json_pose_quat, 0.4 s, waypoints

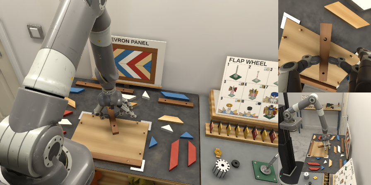R 526 64 926, 1 -2 -100, 62 -79 2, 22, tips 0 -25 158, 30 106 170, 0 20 160, -30 111 168. Base. Camera -117 -325 1794, 68 26 -69, 38 -92 3
{"arm": {"position": [0.526, 0.064, 0.926], "rotation": [0.011, 0.946, 0.325, 0.003], "gripper": 0.022, "thumb": [0.000, -0.025, 0.158], "index": [0.030, 0.106, 0.170], "middle": [0.000, 0.020, 0.160], "ring": [-0.030, 0.111, 0.168]}, "base": [0.000, 0.000, 0.000]}

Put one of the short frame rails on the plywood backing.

{"arm": {"position": [0.435, 0.176, 0.923], "rotation": [0.012, 0.989, 0.145, -0.002], "gripper": 0.007, "thumb": [0.000, -0.022, 0.157], "middle": [0.000, 0.017, 0.158], "ring": [-0.030, 0.114, 0.166]}}
